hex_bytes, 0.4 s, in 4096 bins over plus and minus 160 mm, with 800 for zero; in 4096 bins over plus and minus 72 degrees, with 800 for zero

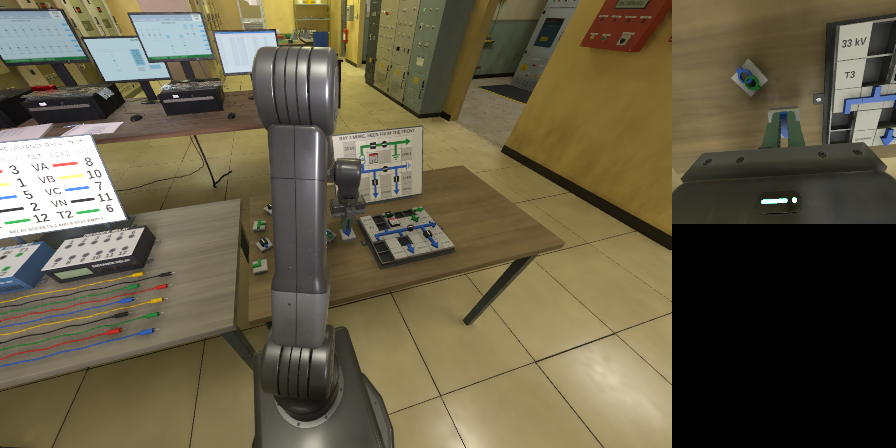R 37 571 585, 0 100 0, 97 0 23, 9. Base. Head -16 43. Camera 1469, 0 69 73, 100 0 0

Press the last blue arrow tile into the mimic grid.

4EDC318497FD8027E1FFF800800800800800
